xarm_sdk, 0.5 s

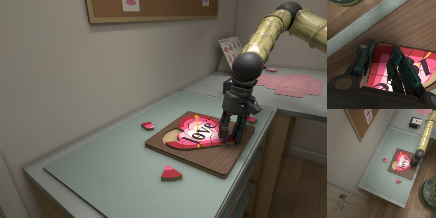R 524 -70 54, 11 9 -99, 81 57 14, 36. Camera 409 547 417, 47 -78 -40, -86 -50 -4
arm.set_servo_cartesian([523.8, -69.6, 54.5, 171.7, -0.4, 125.1])
arm.set_gripper_position(270)

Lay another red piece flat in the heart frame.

arm.set_servo_cartesian([523.8, -69.3, 52.8, 171.7, -0.4, 125.1])
arm.set_gripper_position(197)
